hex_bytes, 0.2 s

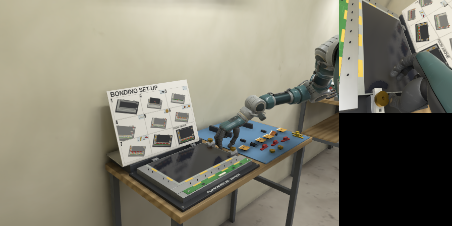R 255 504 1128, -13 99 -3, -97 -14 -20, 30, tips 10 29 123, 24 74 126, 7 74 125, -10 41 66, -21 39 60. Base. Camera 565, 0 30 95, 100 -1 0

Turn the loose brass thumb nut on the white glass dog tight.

85376A7E78008008008D28137C980A8008008008008008008008008008008008007FF7FE7FD
